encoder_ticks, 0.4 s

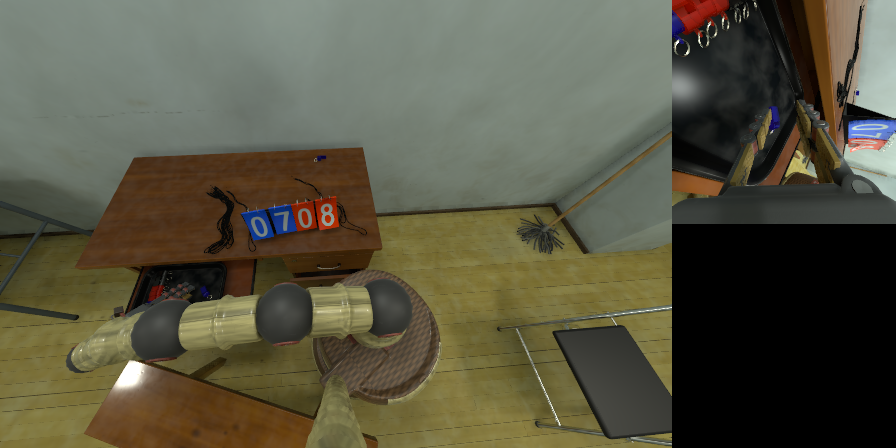R joints -58 70 11 47 -43 89 -128, 543 470 67, 35 -74 -58, 21 -54 81, 42. Torso joints 118. Base. Camera 29 159 937, 39 -32 -86, -63 -78 1
1385,2848,2174,2587,1559,3057,591,42,118,0,0,2048

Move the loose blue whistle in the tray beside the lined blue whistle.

1457,2611,2265,2795,1724,2761,605,41,117,0,0,2048
